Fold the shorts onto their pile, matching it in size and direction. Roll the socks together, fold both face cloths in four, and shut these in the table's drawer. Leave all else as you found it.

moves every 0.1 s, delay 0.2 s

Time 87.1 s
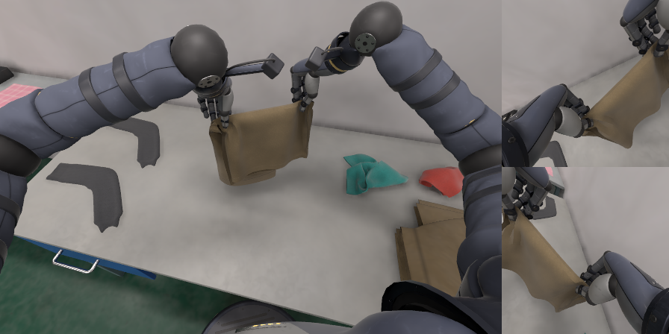C552 R531584367499600502443498582002t518532625i522550626m503549626r487547622l472549609e606574310 L486583351500600502508503400001t514467624i521450625m503450627r487453622l473451610e413557301 E488552

R479497521501495500500 L481496512500494500500
R478497521500495500500 L481497511500495500500
R478498521500495500500 L481497512500495500500
R478498521501495500500i496473485 L481497512500495500500
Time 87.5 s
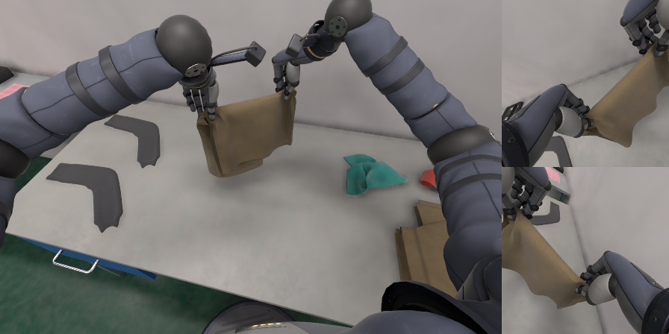C552 R521582377499600502436498577002t519532625i522550626m504549626r487547622l472549609e595573318 L478582357500600503517503402001t514467624i521450625m503450627r487453622l473451610e410556300 E488552

R479498521501495500500 L481497513500494501500
R479498521501495500500 L481498513500494501500
R478498521501495501500 L481498512500495500500
R478499520500495500500 L481498512500495500500
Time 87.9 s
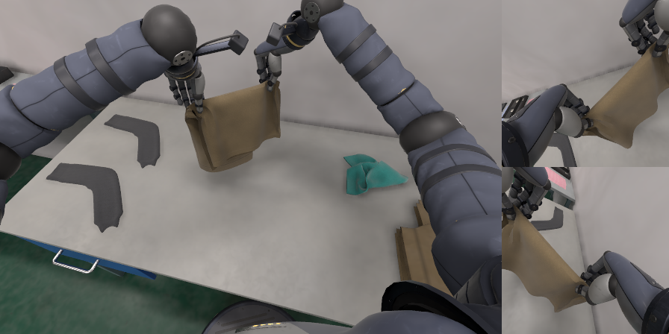C552 R512582385499600502431498572002t519532625i521550626m504549626r487547622l472549609e583571324 L471581362499600503524503403001t514466624i521450625m503450627r487453622l473451610e408556299 E488552

R477499520500495500500 L481499513501495500500
R477498521501495500500 L481499514501495500500e497495499
R478499520501495500500 L481499514500495500500
R478499519501496501500 L482498513500495500500
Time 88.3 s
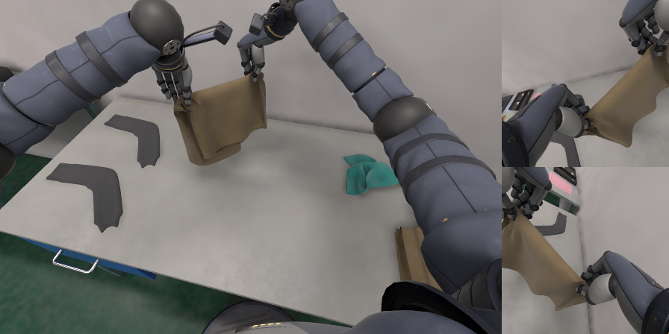C552 R501581395499600501424499565002t519533624i521551626m504548626r487547622l472549609e570567328 L461581369499600503533503406001t514466624i521450625m503450627r487453622l473451610e407555298 E488552

R483499515501497501500 L486498510500496500500
R488499510501498500500 L490499506501497500500
R495499505 L496499503
R499498501501499500500 L499499500
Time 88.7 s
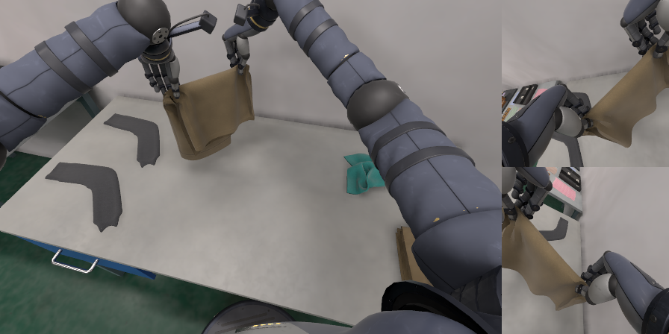C552 R492580403498600501420498560002t520533624i521551626m504548626r487547622l472549609e556561330 L454580374499600502539502408001t514466624i521451625m503450627r487453622l473451610e406553297 E488552

hold
R501500500500500500500
R501500500
hold
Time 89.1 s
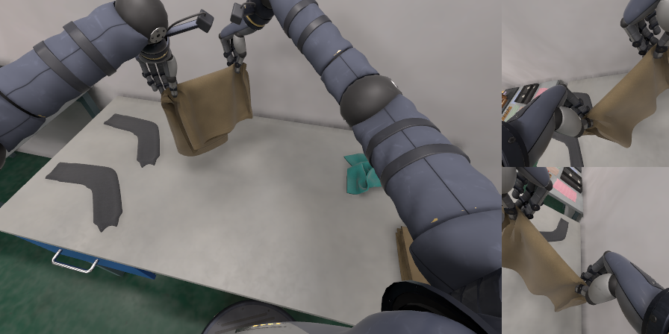C552 R490580405499600502419498559002t520533624i521551626m504548626r487547622l472549609e554559331 L452580375499600503540503409001t513466624i521451625m503450627r487453622l473451610e406553297 E488552

hold
hold
hold
hold
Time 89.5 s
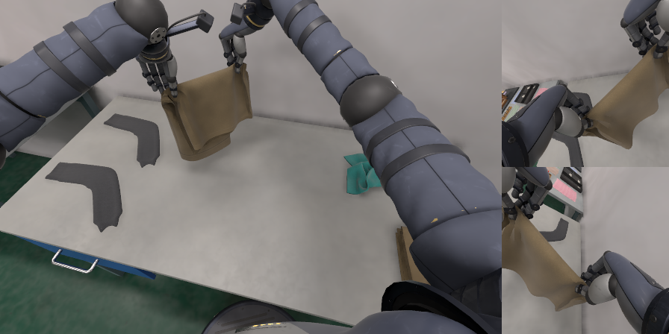C552 R490580405499600502419498559002t520533624i521551626m504548626r487547622l472549609e554559331 L452580375499600503540503409001t514466624i521451625m503450627r487453622l473451610e406553297 E488552

hold
hold
hold
hold
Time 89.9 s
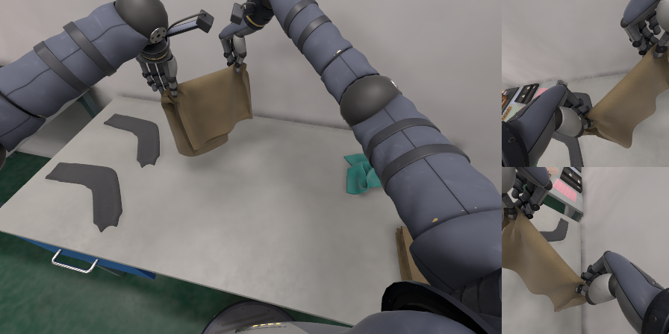C552 R490580405499600502419498559002t520533624i521551626m504548626r487547622l472549609e554559331 L452580375499600503540503409001t514466624i521451625m503450627r487453622l473451610e406553297 E488552

hold
hold
hold
hold
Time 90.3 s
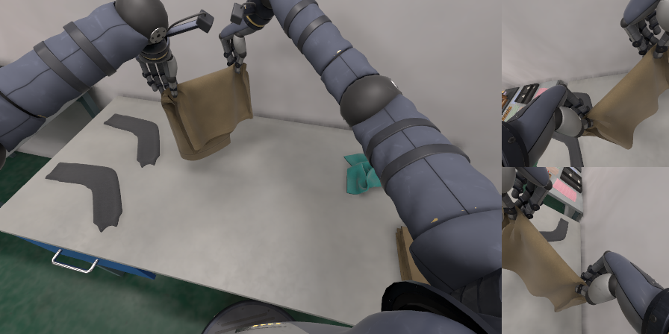C552 R490580405499600502419498559002t520533624i521551626m504548626r487547622l472549609e554559331 L452580375499600503540503409001t514466624i521451625m503450627r487453622l473451610e406553297 E488552

hold
hold
hold
hold
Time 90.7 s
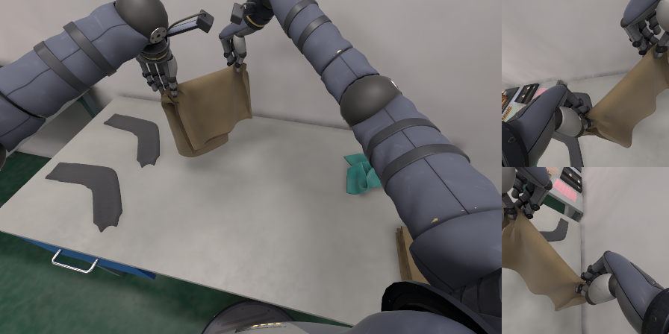C552 R490580405499600502419498559002t520533624i521551626m504548626r487547622l472549609e554559331 L452580375499600503540503409001t514466624i521451625m503450627r487453622l473451610e406553297 E488552

hold
hold
hold
hold
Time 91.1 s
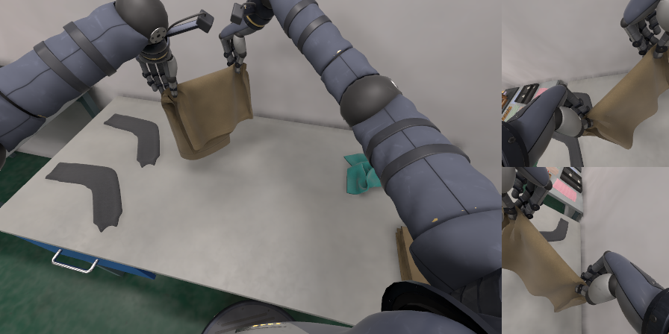C552 R490580405499600502419498559002t520533624i521551626m504548626r487547622l472549609e554559331 L452580375499600503540503409001t514466624i521451625m503450627r487453622l473451610e406553297 E488552

hold
hold
hold
hold
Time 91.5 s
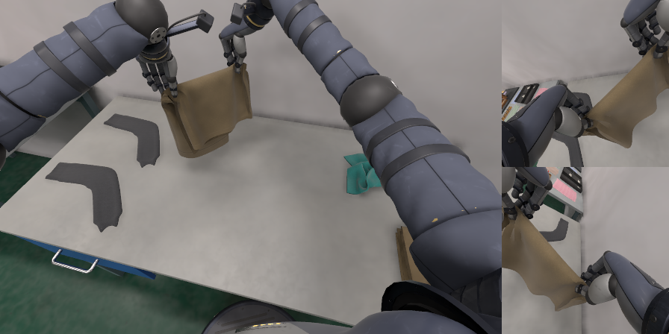C552 R490580405499600502419498559002t520533624i521551626m504548626r487547622l472549609e554559331 L452580375499600503540503409001t514466624i521451625m503450627r487453622l473451610e406553297 E488552

hold
hold
hold
hold
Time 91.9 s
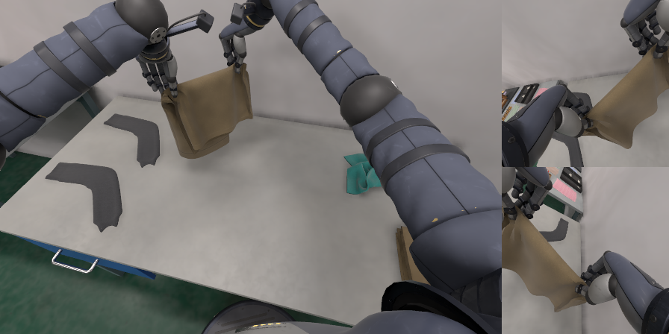C552 R490580405499600502419498559002t520533624i521551626m504548626r487547622l472549609e554559331 L452580375499600503540503409001t514466624i521451625m503450627r487453622l473451610e406553297 E488552

hold
hold
hold
B499500503
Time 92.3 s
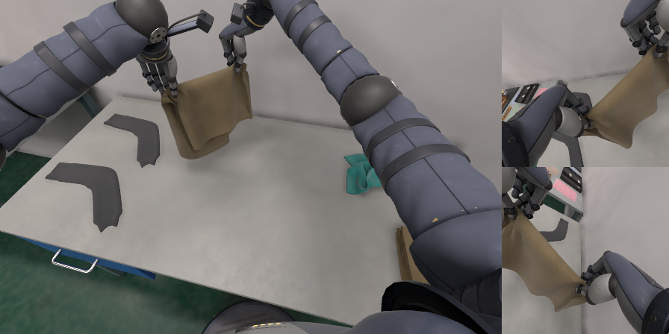C552 R490580405499600502419498559002t520533624i521551626m504548626r487547622l472549609e554559331 L452580375499600503540503409001t514466624i521451625m503450627r487453622l473451610e406553297 E488552

B497500510
R500499499 B495500519
B492500527
R498498498 L497498498 B489500535
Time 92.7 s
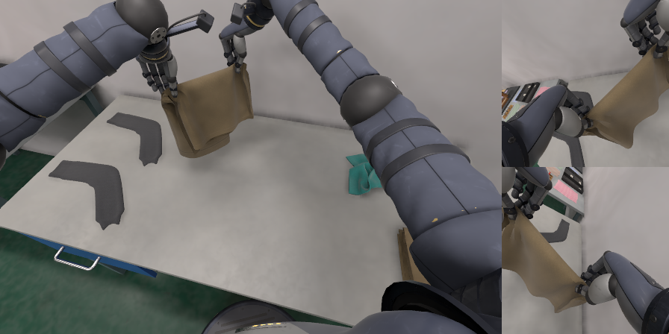C552 R490580405498600502419498559002t520533624i521551626m504548626r487547622l472549609e554559330 L452580375499600503540503409001t513466624i521451625m503450627r487453622l473451610e406553298 E488552

R498498498 B487499543
B485499551
R499499499 L498499498 B483499557
R499499499 B481499562
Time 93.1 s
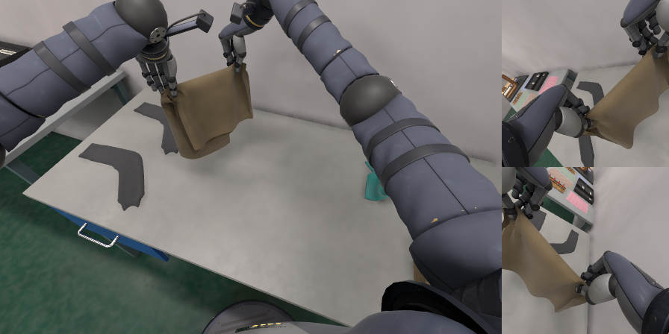C552 R490580405499600502419498559002t520533624i521551626m504548626r487547622l472549609e553559330 L452580375499600503540503409001t513466624i521451625m503450627r487453622l473451610e405553297 E488552

B479499567
B478499572
B477498576
R500499499 B476498579
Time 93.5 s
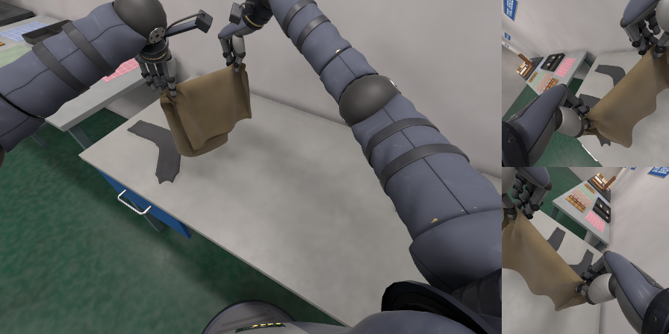C552 R489580405499600502419498559001t521533624i521551626m504548626r487547622l472549609e556559330 L452580375499600503540503409001t513466624i521451625m503450627r487453622l473451610e407553301 E488552

B476498578
B476498579
Lt509453474 B476498579
Rm502487492 B476498578
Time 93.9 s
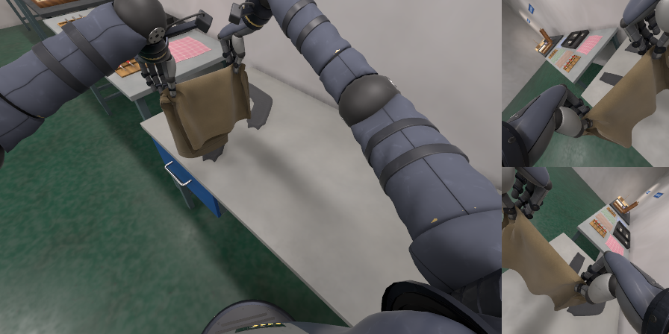C552 R489580405499600502419498559001t522534624i521551626m504547626r487547622l472549609e553559330 L452580375499600503540503409001t512466624i521451625m503450627r487452622l473451610e406553297 E488552

R501499499 B477498575
B478498572
B479498568
B480498564
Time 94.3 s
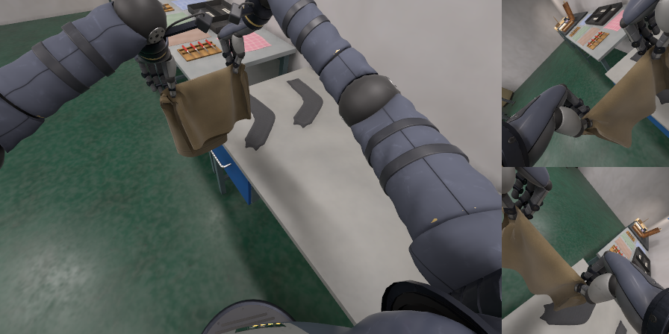C552 R489580405499600502419498559000t522534624i521552626m503547626r487547622l472549609e556559330 L452580375499600503540503409001t512466624i521451625m503450627r487452622l473451610e407553301 E488552

B482499558
R502499500 B485499551
R503500500 B487499545
B489499538
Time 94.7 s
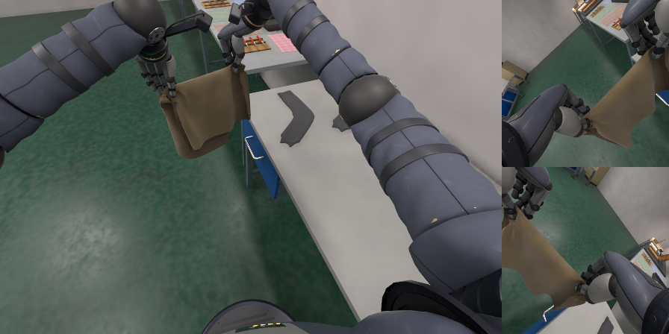C552 R489580405499600502419498559000t523534624i521552626m504547625r487547622l472549609e555559331 L452580375499600503540503409001t512466624i521451625m503450627r487452622l473451610e407553300 E488552

R502500501 L501499500 B491499530
B493499522
R502499500 L501499500 B496499513
R504500500 L502500500 B498499505
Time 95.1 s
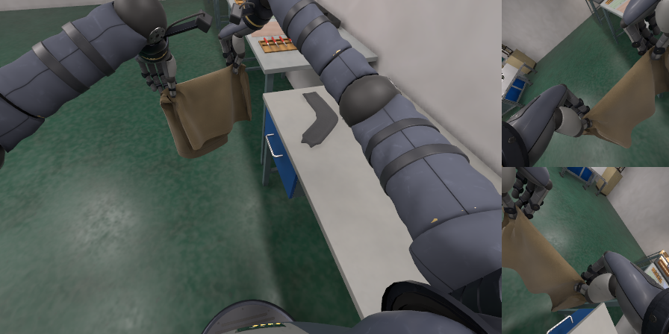C552 R489580405499600502419498559000t524535624i521552626m504546625r487547622l472549609e553559331 L452580375499600503540503409001t512466624i521451625m503450627r487452622l473451610e406553297 E488552

L502500501 B497499501
R502500501 B493499501
B488499500
L499497496500500500500 B483499499
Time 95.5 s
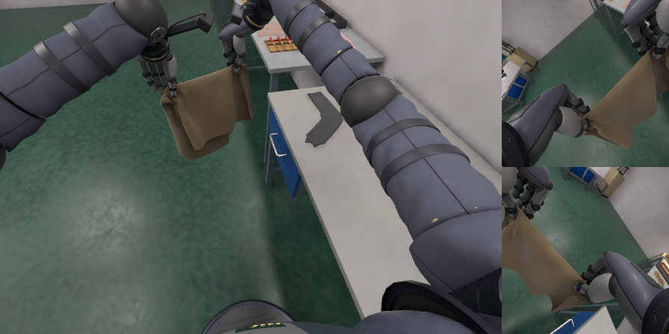C553 R490581405499600502419498559000t524535624i521552626m504546625r487547622l472549609e554559330 L452580375499600503540503409001t512466624i521451625m503450627r487452622l473451610e405553297 E488552

B478499497
B473500496
B469500494
B465500495
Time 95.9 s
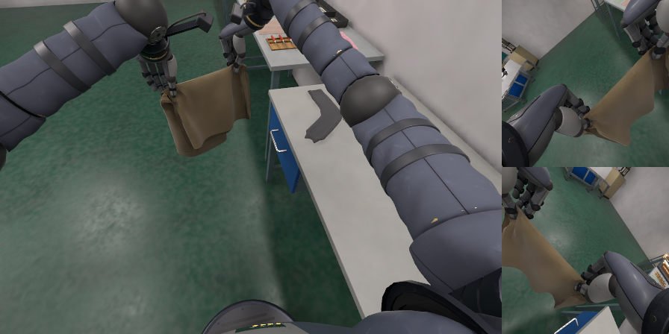C552 R490580405499600502419498559000t524535624i521552626m504546625r487547622l472549609e554559330 L452580375499600503540503409001t512466624i521451625m503450627r487452623l473451610e406553297 E488552

B460500496
B456500496
B452500496
B449501496
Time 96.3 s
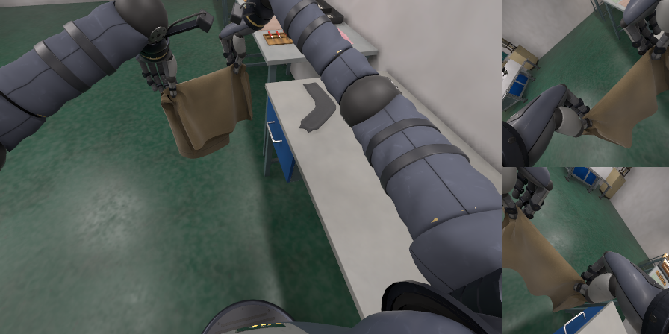C552 R490580405499600502419498559000t524535624i521552626m504546625r487547622l472549609e553559332 L452580375499600503540503409001t512466624i521451625m503450627r487452623l473451610e405553299 E488552

B445501496
B442501497
B439501499
B436501499
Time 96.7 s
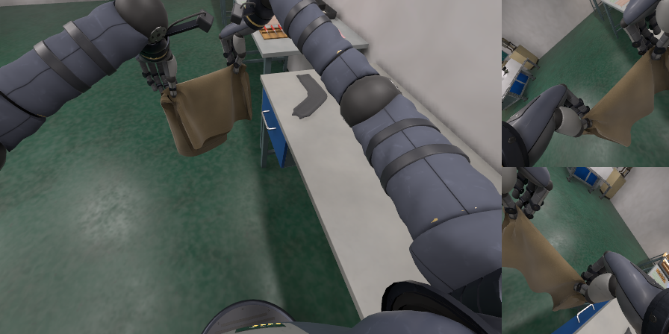C552 R490580405499600502419498559000t524535624i521552626m504546625r487547622l472549609e553559333 L452580375499600503540503409001t512466624i521451625m503450627r487452623l473451610e405553300 E488552

B434501500
B432501501
B431501502
B429500502
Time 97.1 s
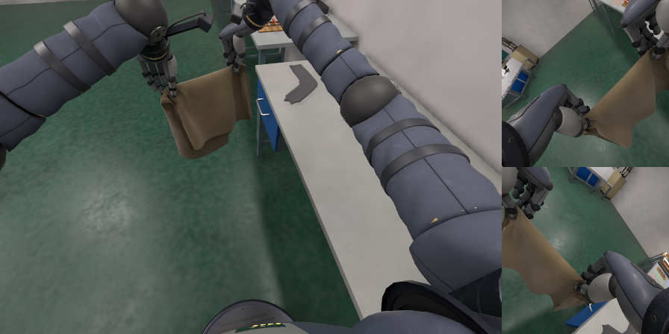C552 R490580405499600502419498559000t524535624i521552626m504546625r487547622l472549609e553559334 L452580375499600503540503409001t512466624i521451625m503450627r487452623l473451610e405553301 E488552

B428500502
B427500501
B427500500
B427500501
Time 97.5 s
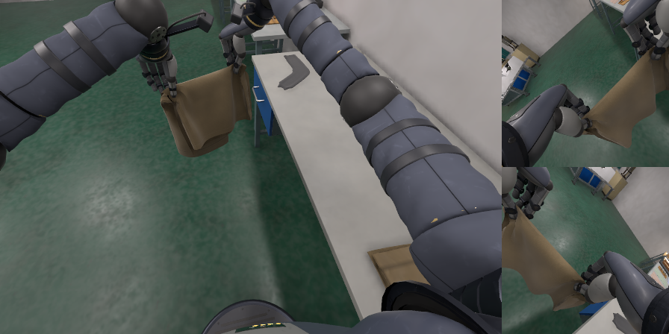C552 R490580405499600502419498559000t524535624i521552626m504546625r487547622l472549609e553559335 L452580375499600503540503409001t512466624i521451625m503450627r487452623l473451610e405553301 E488552

B427500501
B428500501
B429500500
B430500500
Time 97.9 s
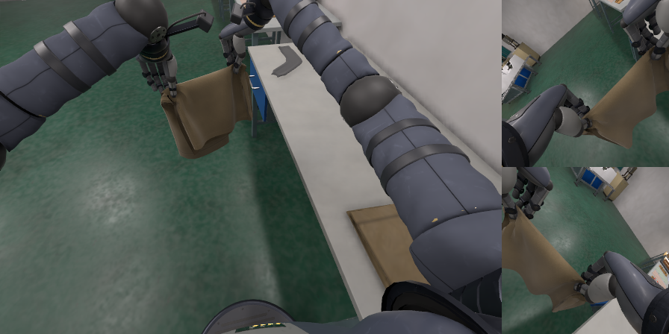C552 R490580405499600502419498559000t524535624i521552626m504546625r487547622l472549609e553559335 L452580375499600503540503409001t512466624i521451625m503450627r487452623l473451610e405553301 E488552

B431500500
B433500501
B435500501
B438500500
